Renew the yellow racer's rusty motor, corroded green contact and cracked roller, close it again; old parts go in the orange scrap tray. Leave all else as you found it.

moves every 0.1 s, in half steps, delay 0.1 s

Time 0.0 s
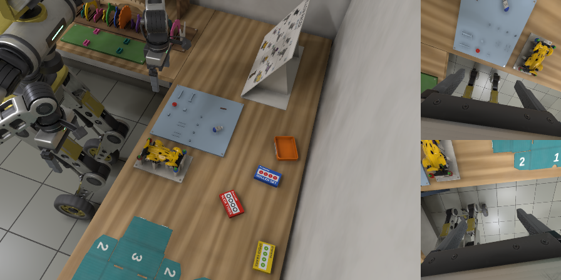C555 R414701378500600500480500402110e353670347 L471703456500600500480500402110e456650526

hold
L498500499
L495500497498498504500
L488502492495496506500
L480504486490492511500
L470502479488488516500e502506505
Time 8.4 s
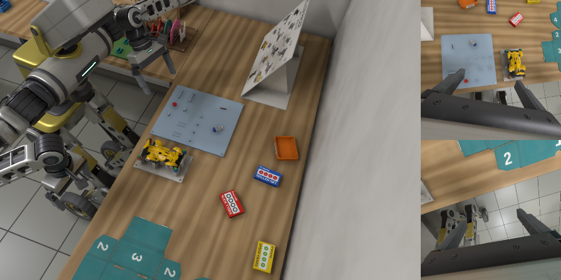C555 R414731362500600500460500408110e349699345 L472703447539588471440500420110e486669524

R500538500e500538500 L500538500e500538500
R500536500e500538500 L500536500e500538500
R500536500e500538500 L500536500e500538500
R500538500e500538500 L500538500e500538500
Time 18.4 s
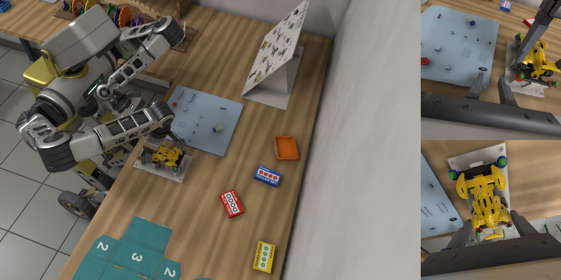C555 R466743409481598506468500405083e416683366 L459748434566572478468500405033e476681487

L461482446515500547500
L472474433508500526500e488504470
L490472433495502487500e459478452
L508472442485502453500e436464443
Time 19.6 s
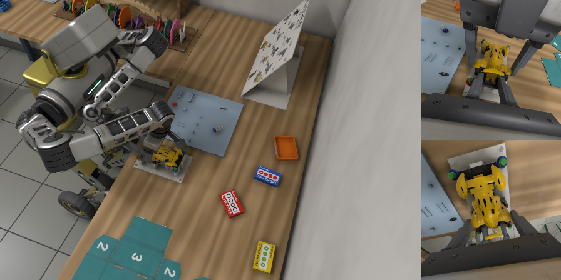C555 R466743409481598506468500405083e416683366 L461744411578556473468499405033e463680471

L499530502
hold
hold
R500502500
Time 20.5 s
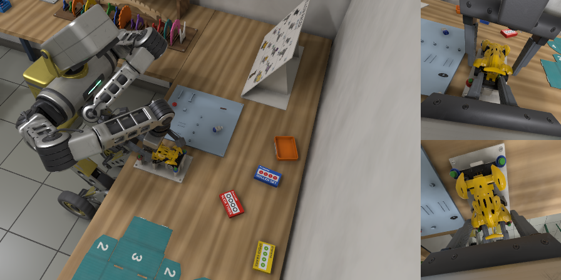C555 R465739409482598506468500405083e415680367 L461744411580554473468500405033e463680471

R503482499
R503494499
hold
hold
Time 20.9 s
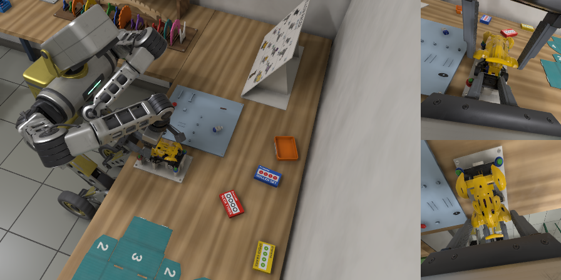C555 R465735409481598506468500405083e415680367 L461744411580554473468500405033e463680471

hold
hold
R504502497
R504504497
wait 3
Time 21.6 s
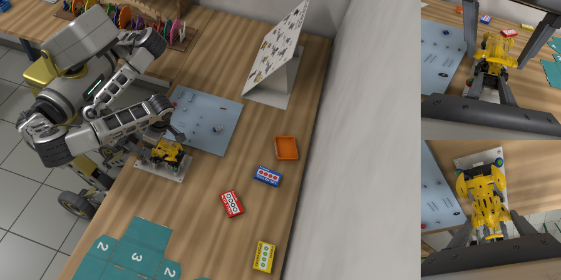C555 R466735409481598506468500405083e415680367 L461744411580554473468500405033e463680471

R491504472 L495512502
R481506442 L491496505506502512500
R472508418e451512454 L488480506506500512500e505486518
R466510409e441514452 L487468509504500515500e507482523
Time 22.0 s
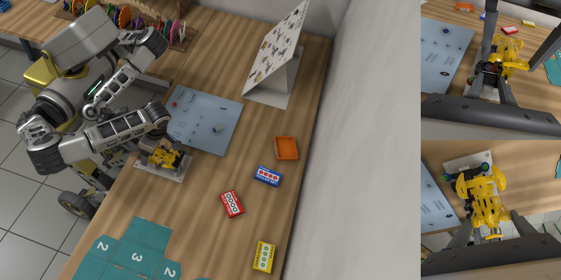C555 R461737395482598507468500405083e408682361 L459741412576560474467501405033e463679473

R462520402e441522452 L501472507509500528500
R467534407e446530455 L520482505514500544500
R476554433e465532466 L531486504519500558500
R486570465e483530479 L539484503521500563500
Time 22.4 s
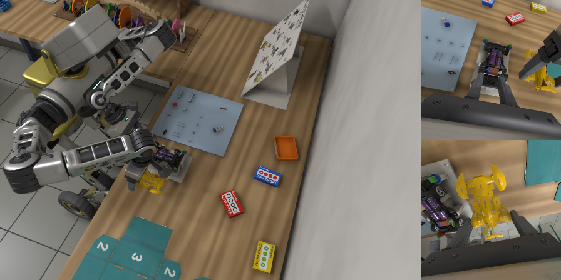C555 R455744379481598507468501405083e397688351 L462737413554582482467500405033e473681482

R493560486 L541486502521500563500
R498542495 L537492502519500558500
R501528498 L523504498514500540500
R500522500 L512514493509500524500
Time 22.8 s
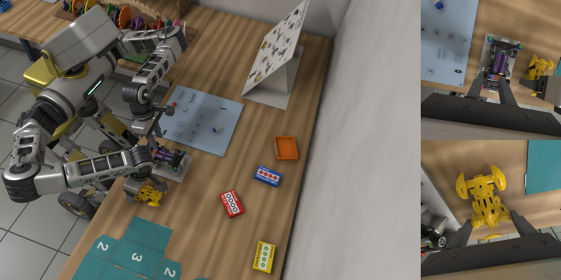C555 R454754377481598506468500405083e397692350 L470735413516599495468500405033e480690485

L503512493
hold
hold
hold
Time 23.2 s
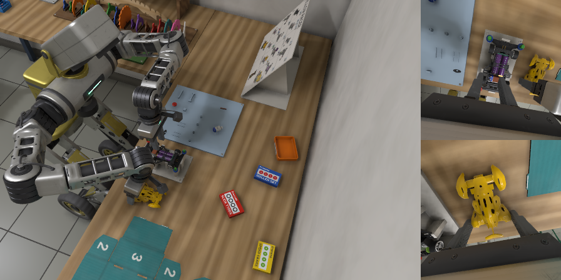C555 R454755377481598506468500405083e397692349 L470736412511599496468500405033e480692484

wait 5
R500500500
hold
hold
hold
R500500500500500500513 L500500500500500500504
hold
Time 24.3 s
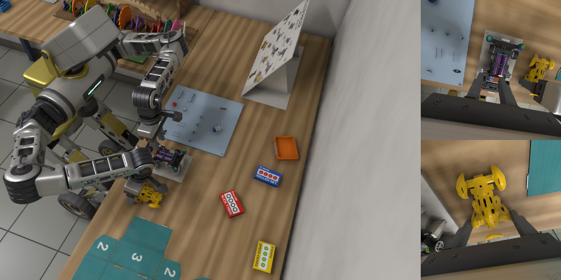C555 R454755377481598506468500405095e397692349 L470736412512599496468500405037e480692484

hold
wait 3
R500492500
R499472502
R501450503503504504500
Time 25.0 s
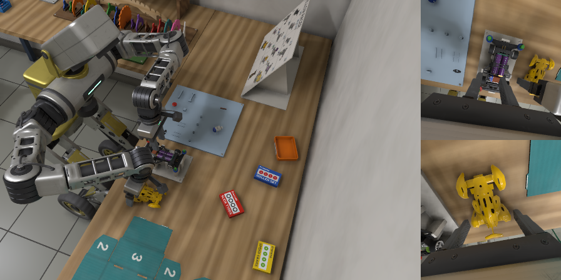C555 R454753377481598506468500405096e396692350 L470736412512599496468500405037e480692484

R503432504506512510500
R506420507512522517500
R510408511517532524500e527472526
R520410523524540529500e542476533
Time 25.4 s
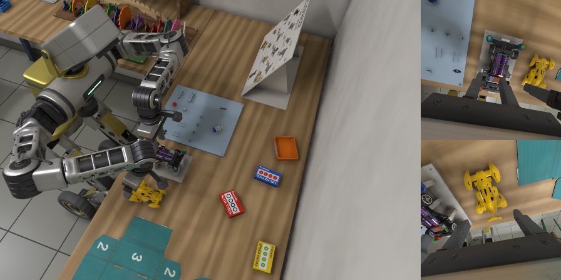C555 R455737378474595516456503410096e400687353 L470736412512599496468500405037e480692484

R539426543529546532500e561492535
R556452560532546531500e569508537
R566480571532544526500e568520534
R567506574533544524500e557532525 L497498496
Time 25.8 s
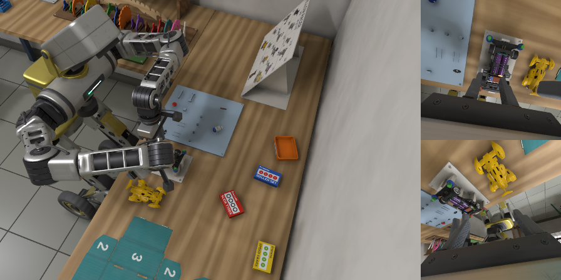C555 R464723389464581547428508431096e414687361 L470736412512599496468500405037e480692484

R564530570534544523500 L493496486
R551544555531542519500 L493498481
R531550532524532514500 L496506485502502501500
R514542513516520508500 L497512492
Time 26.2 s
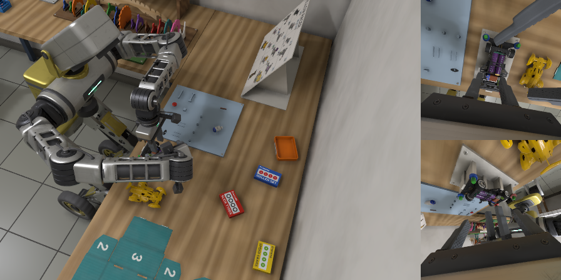C555 R477729402472561574409508459096e420697361 L469736409511599496467500405037e478692481

R503524504508510502500
hold
R500500500
hold
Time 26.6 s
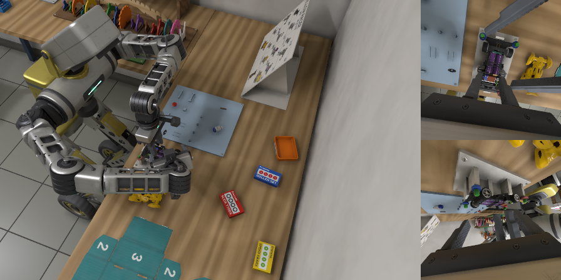C555 R478734403476556579406508466096e419699359 L469737409511599497467501406037e478692480

hold
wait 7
R499500502
hold
hold
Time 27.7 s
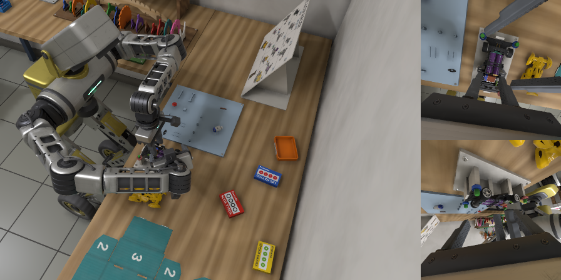C555 R478734403476557579406508466096e419699359 L469737409511599497467501406037e478692480

R500500500500500500460
R500500500500500500460
R500500500500500500460
R500500500500500500460
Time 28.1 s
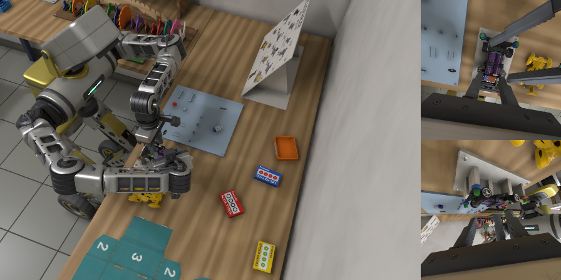C555 R478734403476557579406508466054e419699359 L469737409511599497467501406037e478692480

R500500500500500500460
R501500498500500500477
hold
R500500500
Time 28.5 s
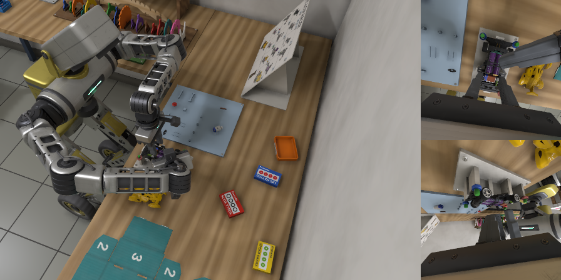C555 R478734403476557579406508466000e419699359 L469737409511599497467501406037e478692480

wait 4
L500502500
R503516508 L501512498497500501500
R505536518 L501524498
R504542515 L500526500
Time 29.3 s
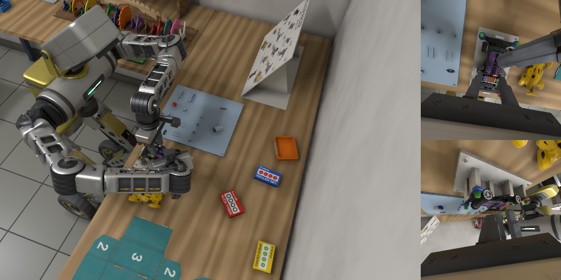C555 R478737405476557579406508466000e420701359 L469740408511599496467499406037e479694481

R501538507e504510500 L500520500
R499534502 L500512500
R499536497
R498538495
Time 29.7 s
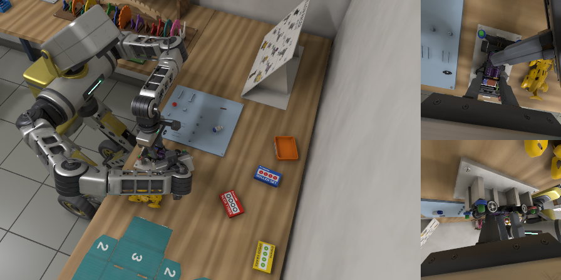C555 R479741406477555580407510466000e420702359 L469743409511599495467499406037e480695481

hold
hold
R498540495
hold
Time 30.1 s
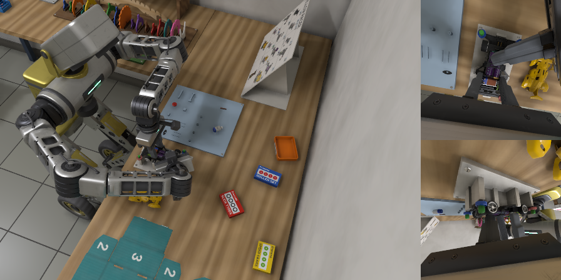C555 R479741406477554581407511466000e420703359 L469743409511599495467499406037e480695481

hold
L504502497
L504502495
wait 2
R498542495 L504502497500498500463
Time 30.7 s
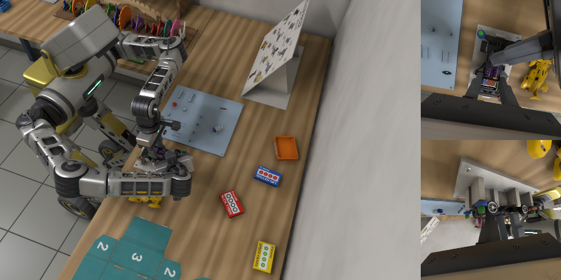C555 R479741406477554581407511466000e420703359 L469743408511599495467499406037e480695481

R498546495
L502502496500500500500
hold
hold
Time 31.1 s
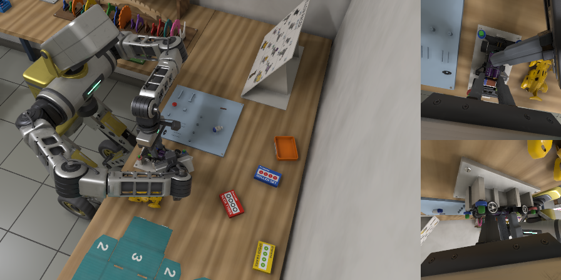C555 R479741406477553581407511466000e420703359 L469743408511599495467499405028e480695481

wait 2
L502492496
L502482496
L502466496
L504468497
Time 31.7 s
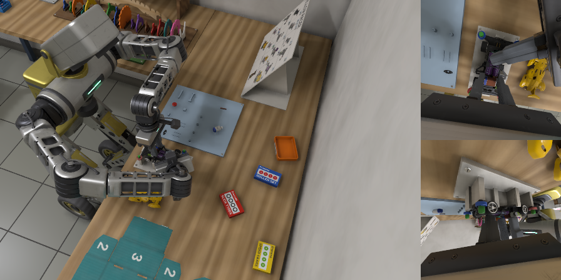C555 R479741406477553581407511466000e420704359 L469739408511599495467499405028e479694480

L505482498
L503496499
hold
hold
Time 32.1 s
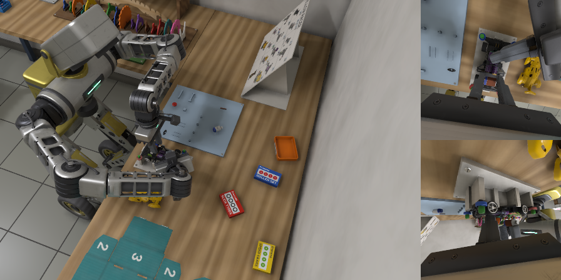C555 R479741406477553581407511466000e420704359 L469736408511599495467499405028e478693480

hold
hold
L505504498
hold
L504504497
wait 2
L527496508500502496500
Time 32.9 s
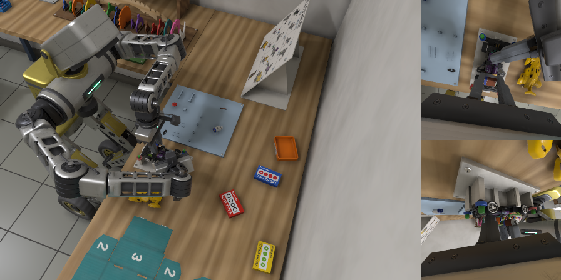C555 R479741406477553581407511466000e420704359 L470736408512599495467499406028e478693480

R498544495 L557488520500506487500
R498530495 L581490534500508482500e516484545
R498512495 L592496544501510479500
R498494495 L598500551501510479500
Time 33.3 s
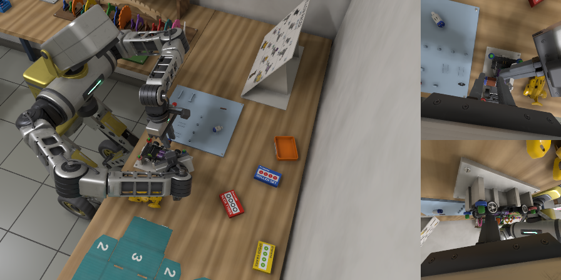C555 R479741406476554580406509466000e420703359 L485734415524597494462503407028e482691490

R498476495493502501500 L597502553501508479500
R499468488493514501500 L597500553501508479500
R500476478488528503500e460466481 L595500552500510476500
R501486465482544505500e441460474 L597502548500508476500
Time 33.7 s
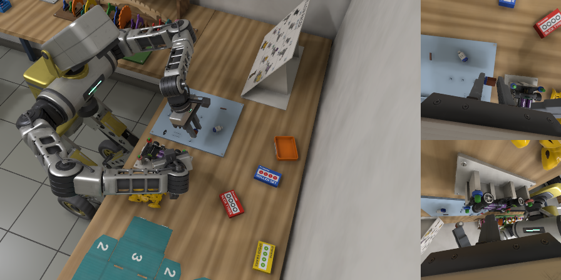C555 R478736403484559579403506476000e415698357 L507734427539592492457511410028e487692503

R502490459481554507500e428462470 L598502544500508478500e510506553
R501492456481558507500e426464474 L602502533498508477500e509508542
R502492459480556506500e430472480 L607500517496508476500e508514526
R503494466482546505500e446488483 L609500503495506478500e507520508
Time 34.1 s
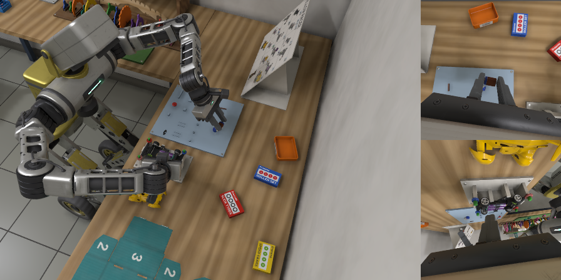C555 R479734394513571570402500518000e400690351 L530735434554583488454517413028e489694512

R501496474489532504500 L610502492494506480500e507522494
R502498487495516502500 L608502487492506479500e507524486
L609502485492506479500e504522478
L610500483492506479500
